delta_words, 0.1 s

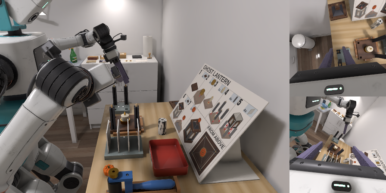R -138 202 525, -3 40 92, 89 -41 21, 128. L -97 311 940, 40 91 4, 10 0 -99, 40. Camera 469, 0 40 92, 100 0 0

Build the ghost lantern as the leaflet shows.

R right 0 L down 10
